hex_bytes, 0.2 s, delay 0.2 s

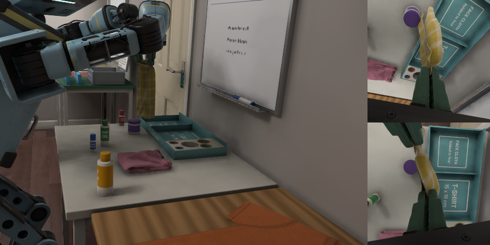R -130 143 1438, -4 96 26, 79 -13 60, 3. L -184 139 1505, 30 94 -16, 79 -15 60, 2. Base. Camera 1248, 2 26 96, 100 -7 0

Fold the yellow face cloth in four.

800800800800800800F37800800800800800800FFF80A7F6803
